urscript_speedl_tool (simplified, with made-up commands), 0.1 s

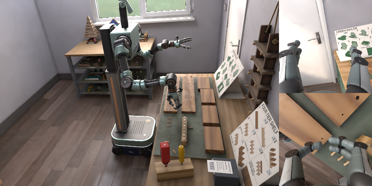R 163 915 1312, 7 99 8, 55 3 -83, 15, tips 0 -16 129, 12 15 131, -12 16 130. L 412 696 2026, 98 -1 -22, -21 24 -95, 126, tips 0 75 145, 12 -74 147, -12 -74 147. Base. Camera 1784, -5 51 86, 100 10 0

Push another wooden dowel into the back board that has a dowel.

right: speedl(in_tool([-0.160, 0.111, 0.017, -0.11, -0.24, 0.38]), a=5)
right: rq_move(225)
right: set_thumb([0.000, 0.000, 0.000])
right: set_index([0.000, 0.000, 0.000])
right: set_middle([0.000, 0.000, 0.000])
left: speedl(in_tool([0.000, 0.000, 0.000, 0.00, 0.00, 0.00]), a=5)
left: rq_move(0)
left: set_thumb([0.000, 0.000, 0.000])
left: set_index([0.000, 0.000, 0.000])
left: set_middle([0.000, 0.000, 0.000])
set_base([0.000, 0.000, 0.00])
